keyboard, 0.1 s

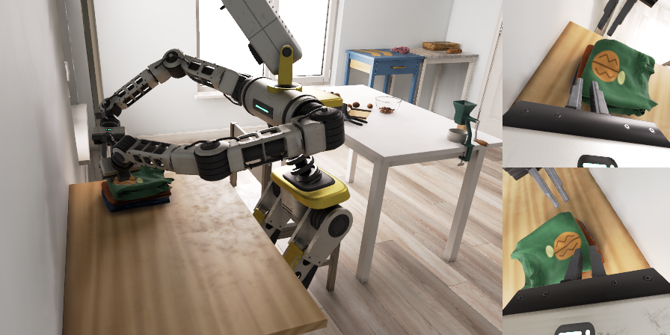R -472 590 1352, 12 68 -72, -99 0 -16, 15. L -410 589 1216, -39 71 59, 83 0 56, 15. Base. Camera 710, 1 41 91, 100 -3 0

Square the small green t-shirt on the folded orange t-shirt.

L> r1
